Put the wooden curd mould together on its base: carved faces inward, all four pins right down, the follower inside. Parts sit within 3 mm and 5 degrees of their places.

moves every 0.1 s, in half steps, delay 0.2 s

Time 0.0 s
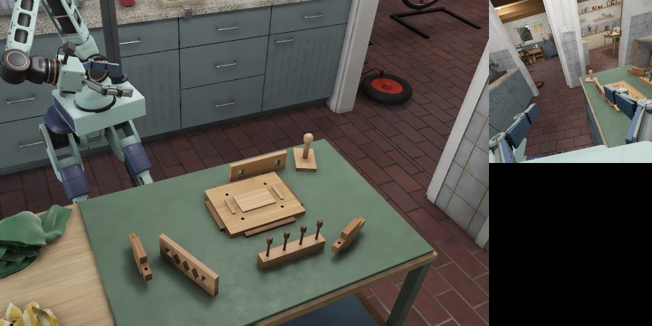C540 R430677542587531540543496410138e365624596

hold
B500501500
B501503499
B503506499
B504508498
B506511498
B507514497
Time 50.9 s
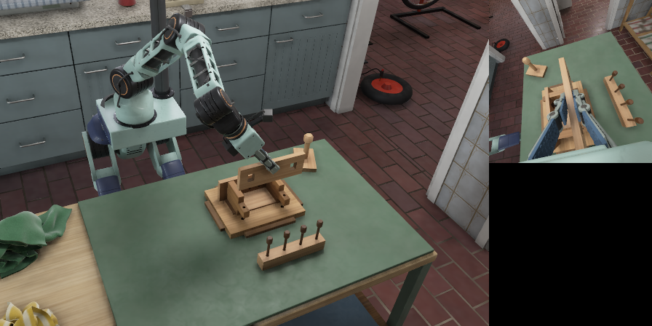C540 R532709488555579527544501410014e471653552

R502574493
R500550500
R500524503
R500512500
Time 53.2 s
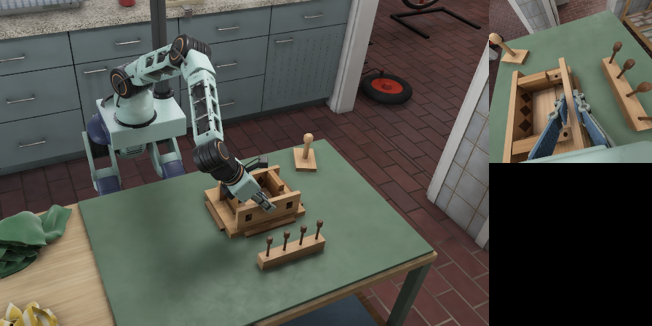C540 R532735485556579526543499410014e474658550

R498500504
hold
hold
hold
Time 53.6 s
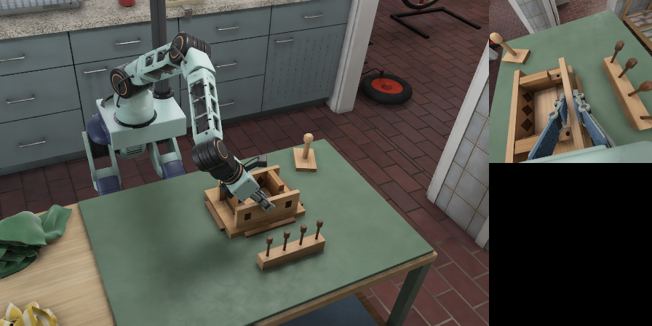C540 R531735486555579526543500410014e474657551

R495500510
R490500518
R488500522e504484521
R488500522
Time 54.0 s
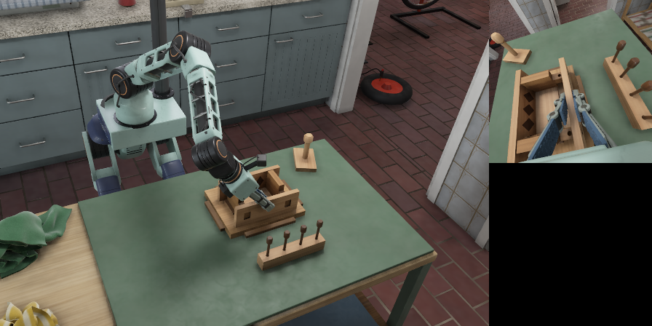C540 R531735487555579526543500410014e474656551

R490500521
R490500518
R493500515
R495500510
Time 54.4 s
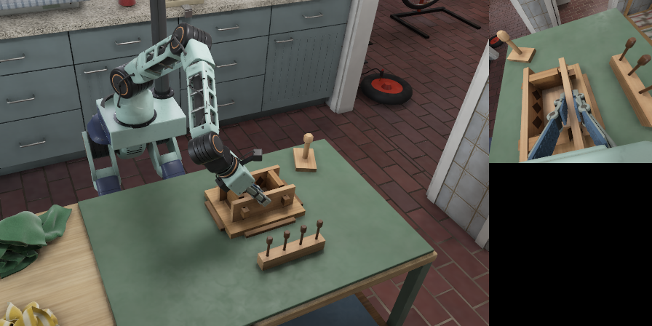C540 R528735492556579526543499410014e474653556

hold
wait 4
R500498503500500500520
hold
hold
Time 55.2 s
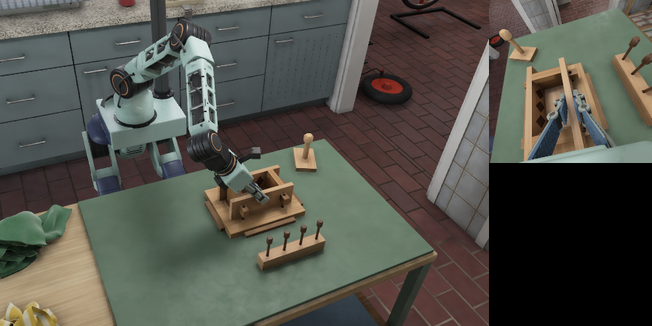C540 R528735494556579526543499410014e474651557

R499498499
R499494499
R499488499
R493474496
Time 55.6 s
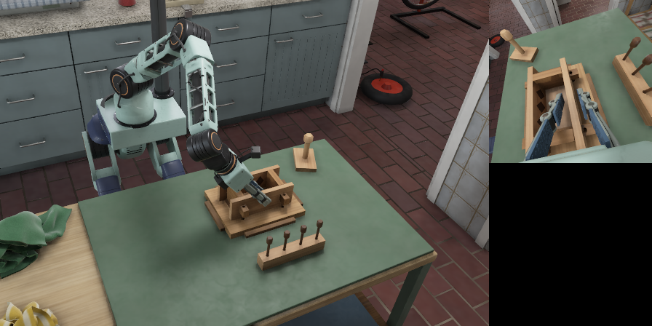C540 R527734494556579526543499410034e474650558

R483458491
R479454490
R483462491
R492478494
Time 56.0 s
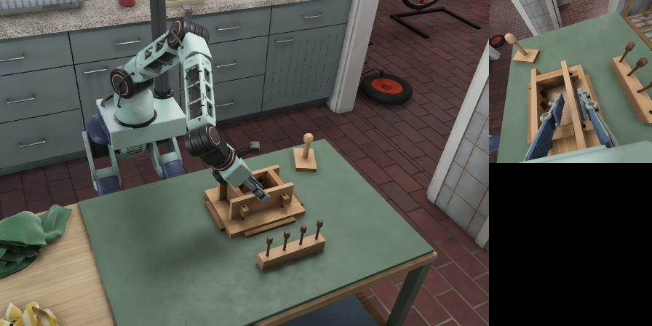C540 R526729493556579526543499410034e472649558

hold
hold
hold
hold
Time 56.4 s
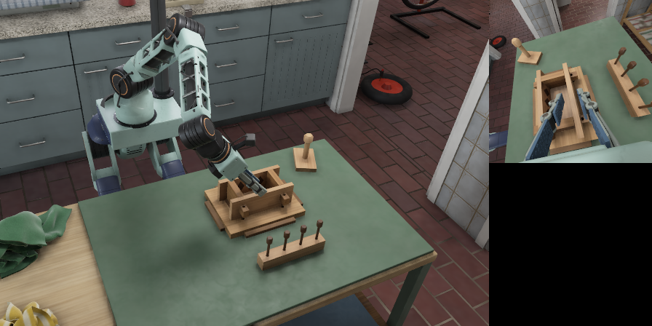C540 R523723492556579526543499410034e470647558

R509482495501504499504
R520464486501512499500
R542460471502520496500e508506500
R562470458503526494500
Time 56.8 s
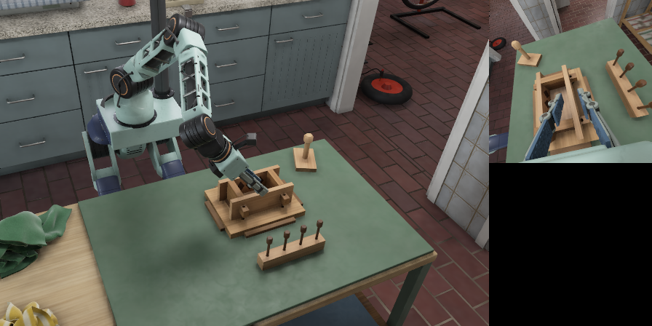C540 R525720490557578524540499408038e469647558

R574484450503530494500
R574492447502534493500
R576496447500536492500
R578502446497536491500
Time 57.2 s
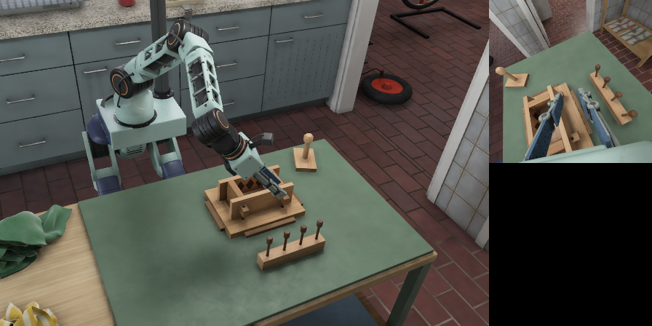C540 R540715480564576513519500402038e473652555

R575506448497530491500
R572510451499526493500
R555514462499518496500e524538488
R536516477497510497500
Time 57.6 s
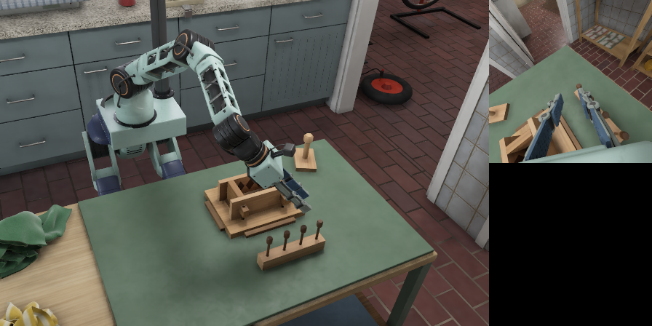C540 R556716469569573498497500400038e477659552

R517512489
R507508496
hold
hold
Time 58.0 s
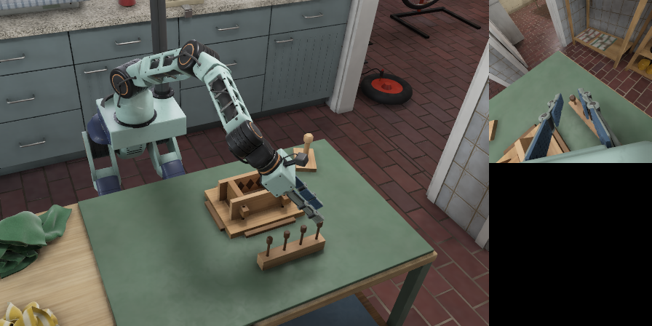C540 R561719466569572495493499400038e480663551

R500500500
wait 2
R506516500
R510532499
R511538500501500501500
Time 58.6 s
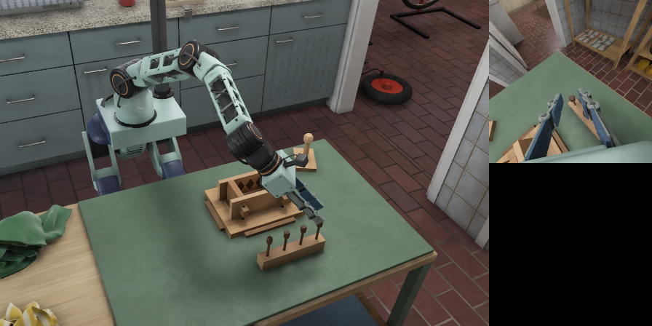C540 R561719466570572494493499400038e480663551

R507530499
R506520500
R504510499500500500470
R503504500
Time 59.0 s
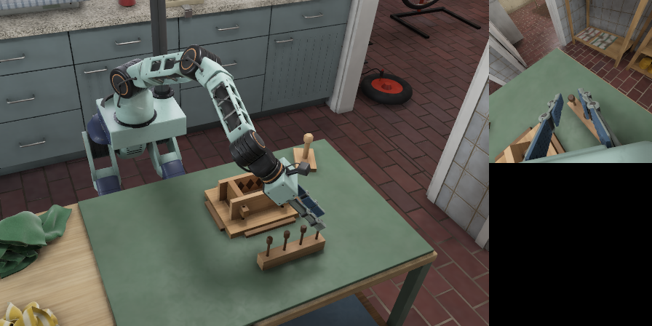C540 R563726465569572495493500400038e482667550

R500504500
hold
hold
hold
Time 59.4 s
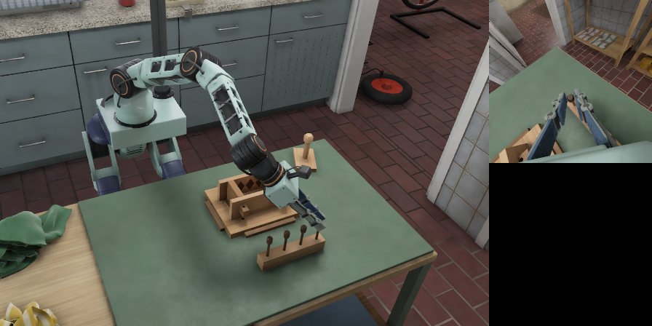C540 R563727465569572495493500400016e482667550

hold
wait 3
R500486500
R500470500
R500458500
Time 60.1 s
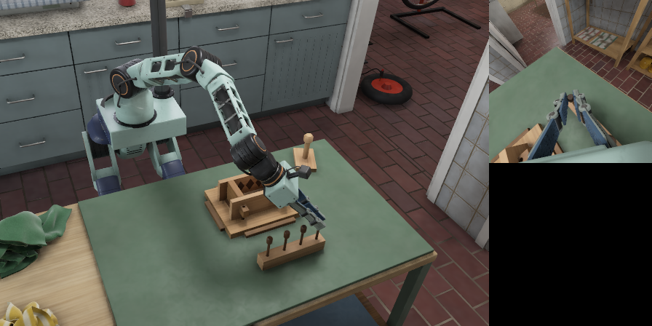C540 R563727465569572495493500400015e482667550

R500454500
R499444499
R499432501
R494416511e488478508
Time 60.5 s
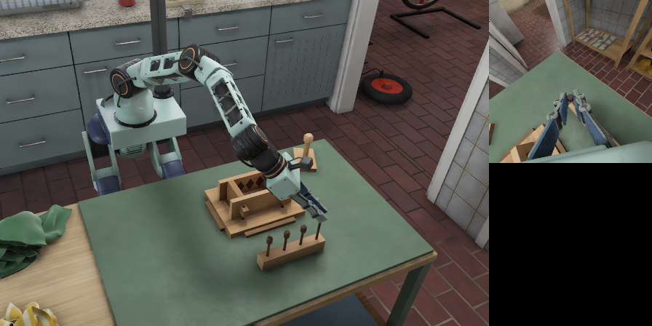C540 R564719466569572495493500400015e480665550

R487408524e488464522
R475412546e486444546
R464428561
R458444575
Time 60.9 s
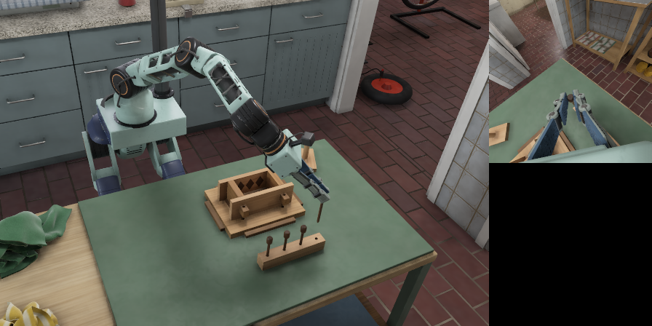C540 R561700469569572494493499400015e477656555

R452464584
R448480591
R446490595e449432589
R447498592e443442582
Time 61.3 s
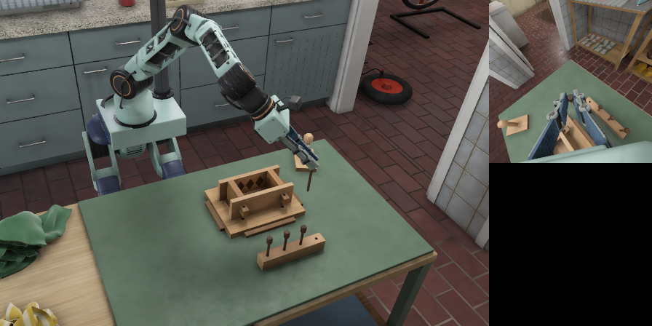C540 R553689483570571494492499400015e472642569

R446506595
R445512593
R448520588
R453536581
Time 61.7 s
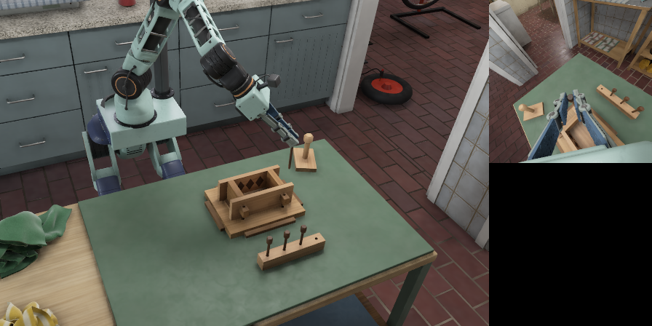C540 R541689506570571494492499400015e453625591

R461548567
R475548543
R488540519
R497526508
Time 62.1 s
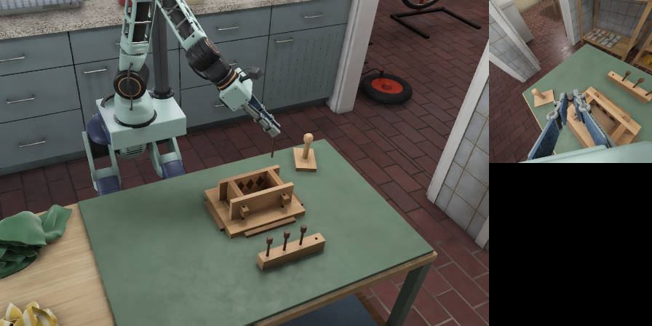C540 R532697523570571494492500400015e435620596

R501512501
R500504500
hold
hold
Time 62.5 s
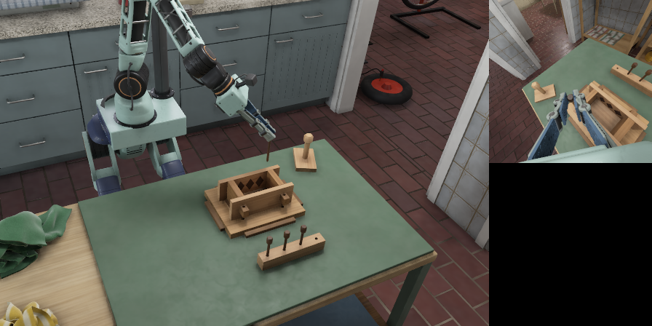C540 R531702524569572495493500400015e436621595

hold
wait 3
R501520499499500501500
R500540497
R502542496
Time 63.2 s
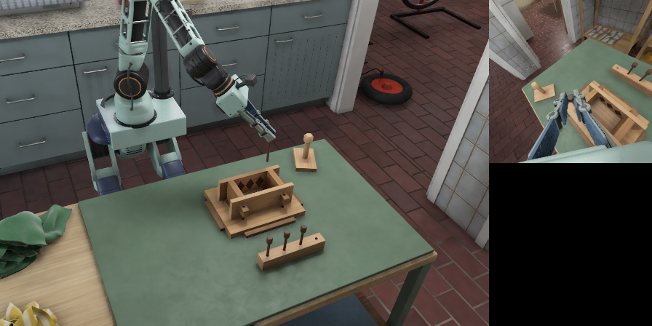C540 R531702524569572495493500400015e437621595

R502530496
R503522497e527506502
R501516499
R500512500
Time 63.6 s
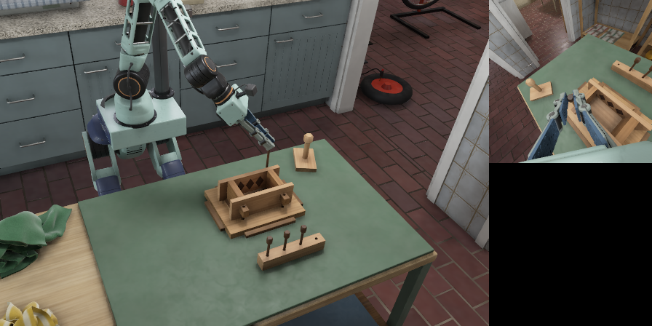C540 R531710523569572494493499400015e443622595

R500508500
R500506500
hold
hold
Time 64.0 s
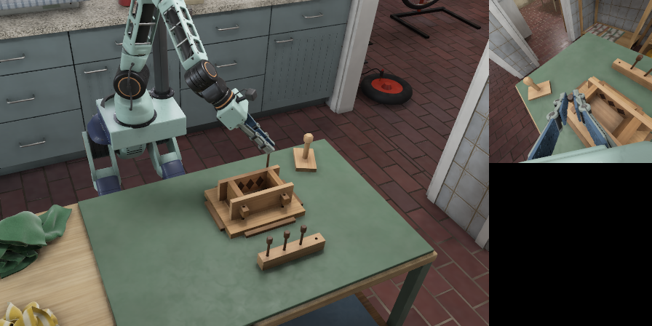C540 R531712523569572494493499400015e444622595

hold
R500512500
R500522500
R500528500
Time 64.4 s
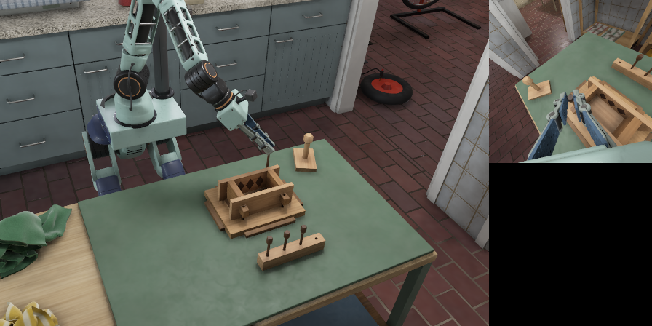C540 R531713523569572494493499400015e445623595

R499528501
R500530500
R500528500
R500526500
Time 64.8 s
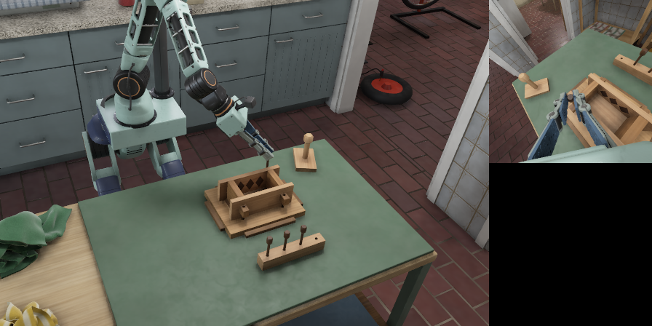C540 R531720523569572494493499400015e449624594

R500526500
R500520500
R500510500
R500504500
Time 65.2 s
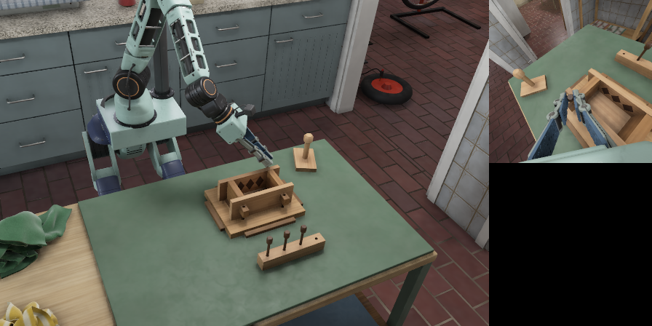C540 R531725523569572494493499400015e452625593

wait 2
R500502500501500501521
hold
R500500500500500500500
R500496500
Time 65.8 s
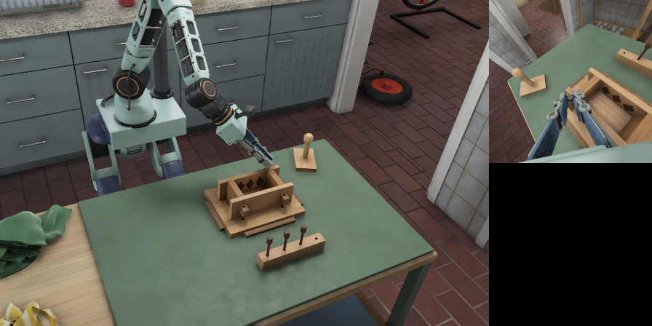C540 R531725523569573495493500400020e453625593

R500494500
R500490500
R494482500
R487474501
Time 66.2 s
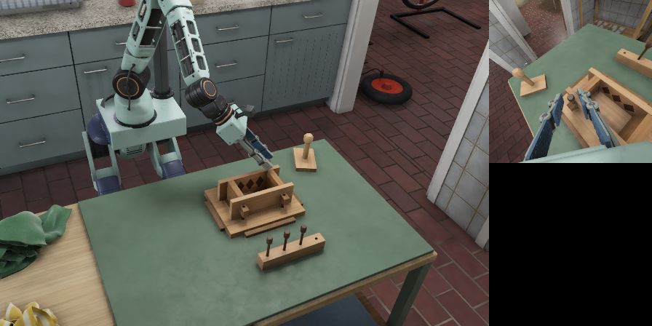C540 R531725523569572495493500400036e452625593

R484470501
R487476501
R494488500
hold
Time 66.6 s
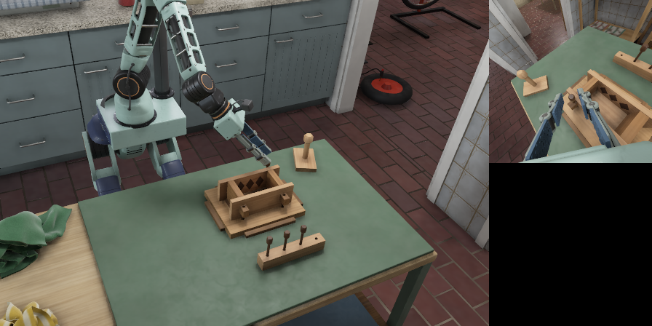C540 R529720523569572495493499400036e447623594

R500500500
hold
hold
R506486483
R514474459
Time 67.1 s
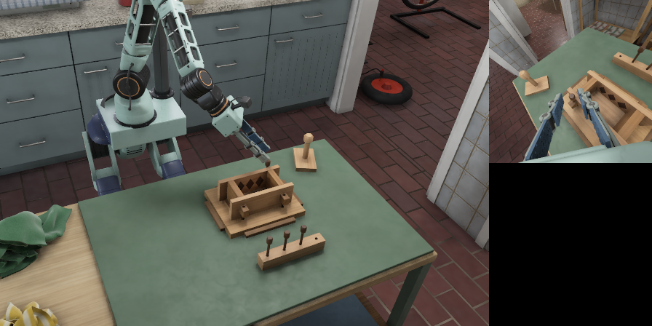C540 R528718523569572495493500400036e445623594

R522476430e566524479
R531486410e587538464
R535494401e586548446
R534496396e575552434
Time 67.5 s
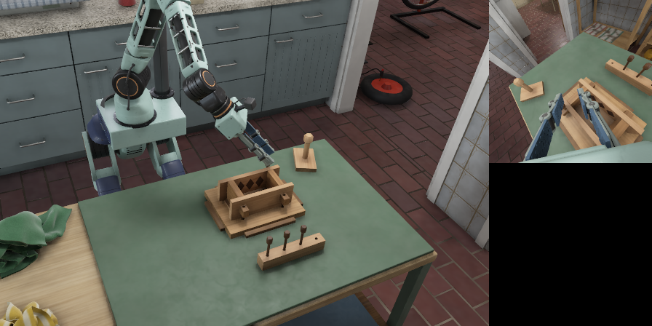C540 R532713510568573495493500400036e457628589

R533498395e563556427
R534500393e552560421
R535502392e542566416
R535504395e531570413
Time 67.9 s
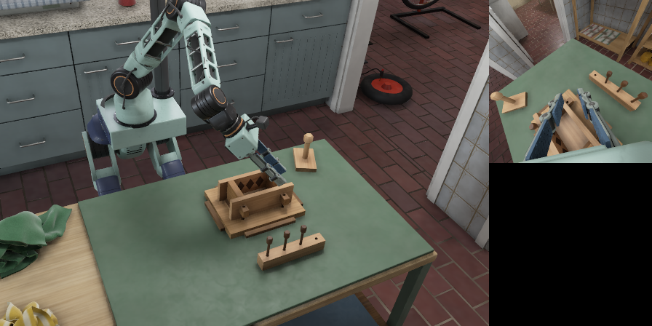C540 R539713487568573495493500400036e472640573

R535510401e519572416
R535514409e509574417
R529520434e505558438
R522520460e504540463
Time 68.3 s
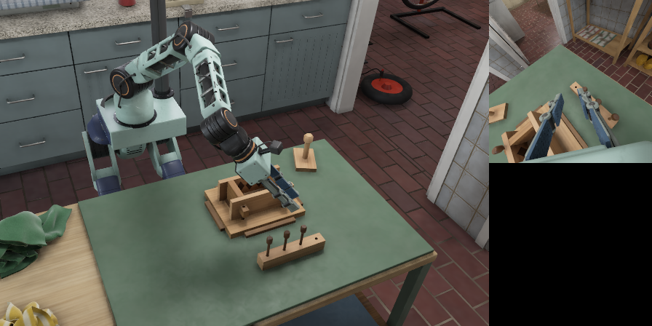C540 R545715468568573496494500400036e476652558

R513512482
R507508493
hold
hold
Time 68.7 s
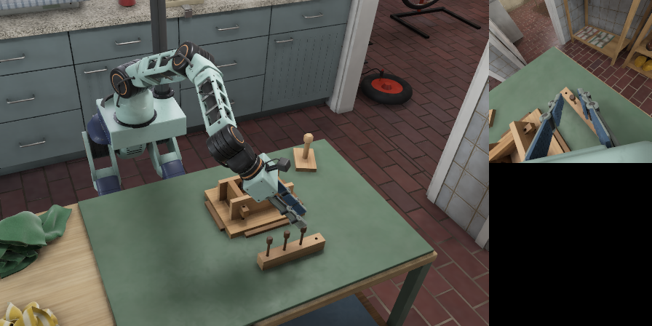C540 R549719460568573495493500400036e477663548

R500498500499500499500
hold
hold
hold
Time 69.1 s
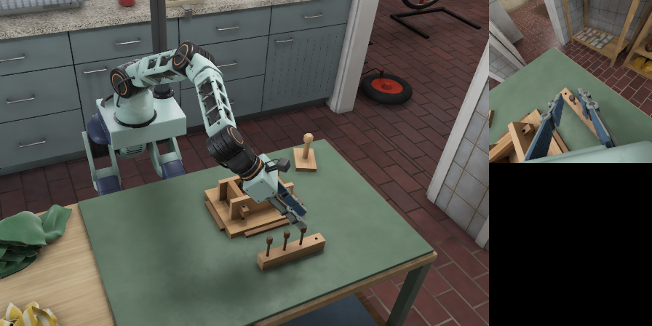C540 R549719460569572495493499400036e477662548

R506518500
R511534500
R513540502500500497500
R508530500
R506518500
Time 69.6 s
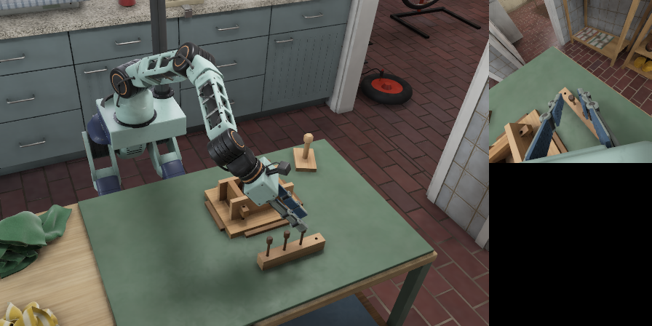C540 R551723460569572495493499400036e478664548

R506512500500500500472
R503506500
R500504500
hold
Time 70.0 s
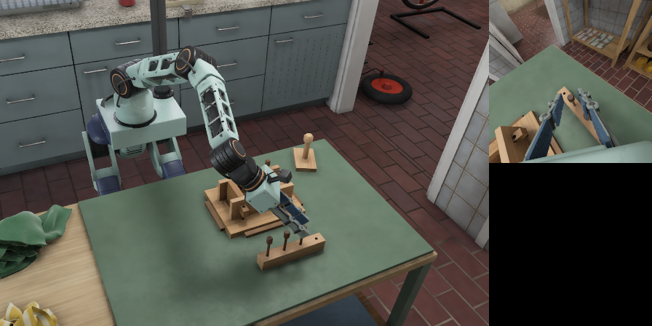C540 R552727460570571495493499400032e478665547

R500500500
hold
hold
hold
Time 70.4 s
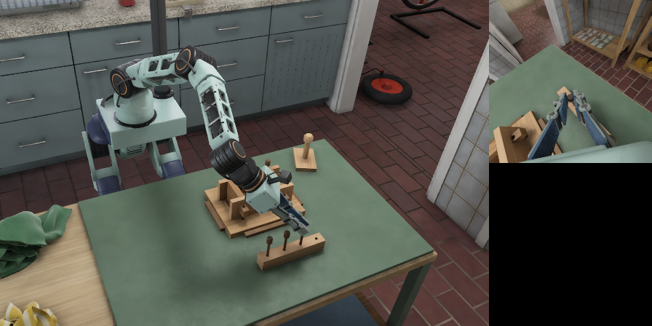C540 R552727460570571495493499400015e478665547

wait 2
R500484500
R500468500
R500458500
R499456501
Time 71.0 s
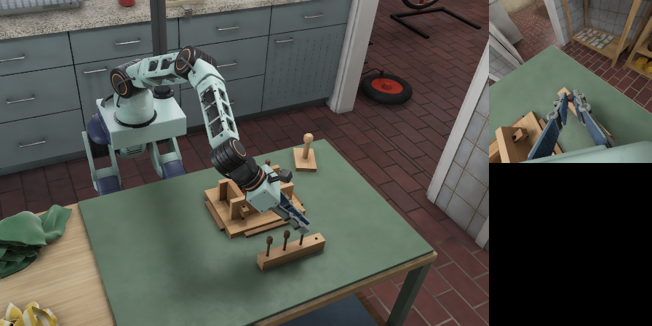C540 R552724460570571494493499400015e478664547

R497446508
R494438522e498470527
R489444555
R481456584
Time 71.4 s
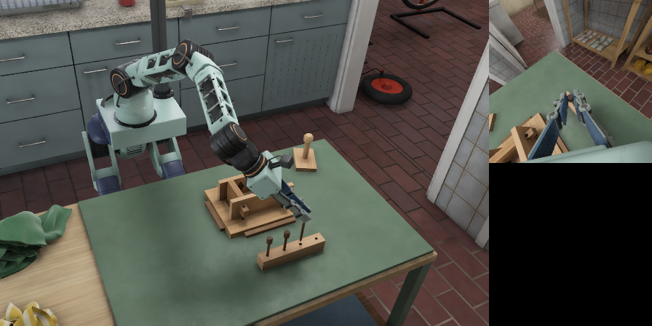C540 R551713462570571494493499400015e476660550

R475464598
R475470598
R476474594e471442583
R479478589e468450574
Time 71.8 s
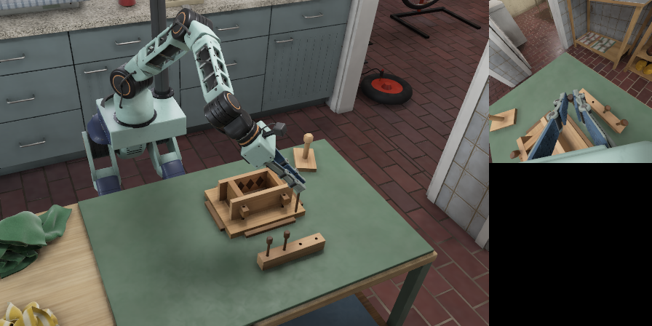C540 R547704482571570494492498400015e473642570

R484488570
R489496546
R494504522
R498506507501500501500
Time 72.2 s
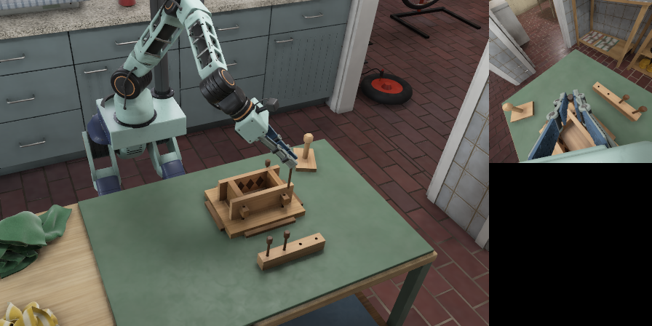C540 R544701497570571494493499400015e466633583

hold
hold
hold
hold
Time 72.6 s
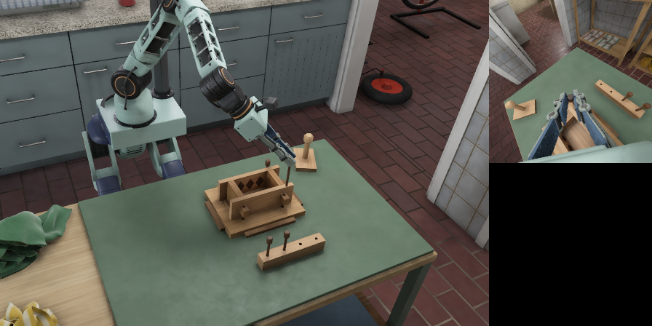C540 R543702498570571494493499400015e466633583

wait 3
R499520499
R497536500
R497538503
R497530506
R498522504
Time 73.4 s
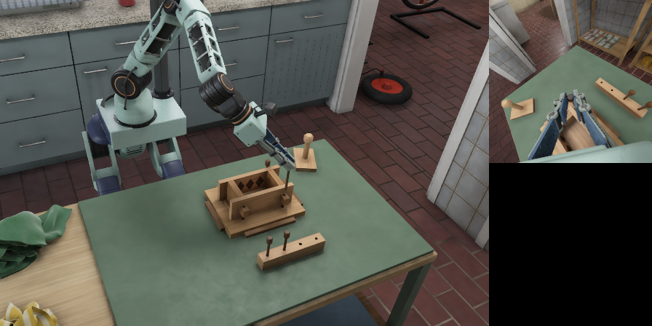C540 R543708498570571494493499400015e467634582

R499516501
R500512500
R500510500
hold
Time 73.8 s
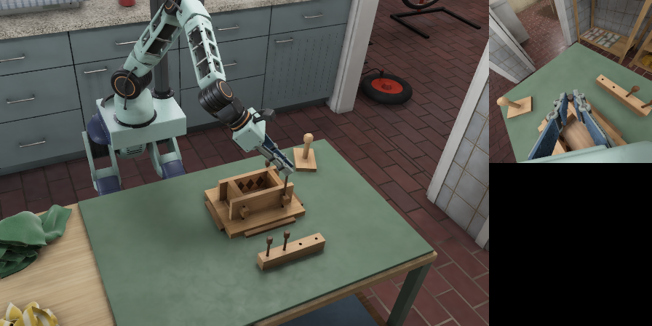C540 R543712499570571494493499400015e467634582

hold
hold
R500512500
R500524500
R500528500e514510498
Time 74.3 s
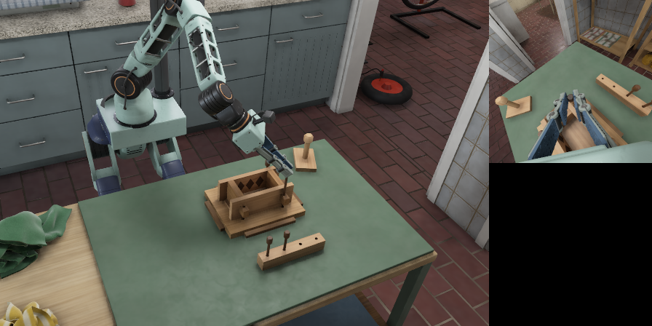C540 R543712499570571494493499400015e468634582

R500526500
R501528501
R500530500
R500528500
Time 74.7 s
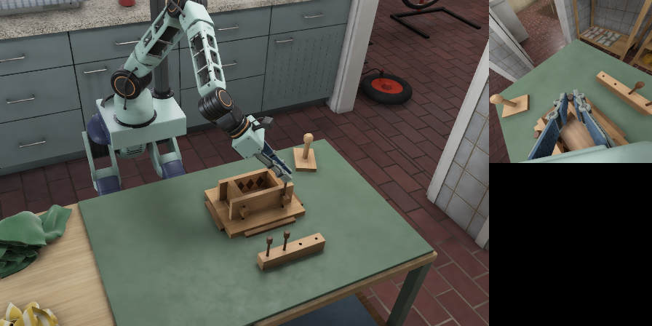C540 R543718499570571494493499400015e470637581

R500526500
R500520500
R499510499
R500504500
